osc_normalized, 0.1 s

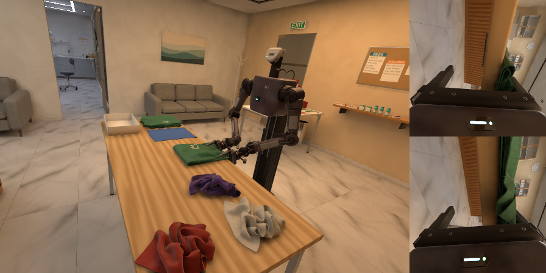R 487 -97 758, 97 0 -25, 25 0 97, 110. L 487 85 759, 97 0 -26, 26 0 97, 110. Base. Camera 1259 1059 1423, -50 -79 -36, -86 49 11

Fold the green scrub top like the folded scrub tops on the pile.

[-0.025, -0.002, -0.001, 0.000, 0.000, 0.000, -1.00, -0.021, 0.001, -0.003, 0.000, 0.000, 0.000, -1.00, 0.000, 0.000, 0.000]
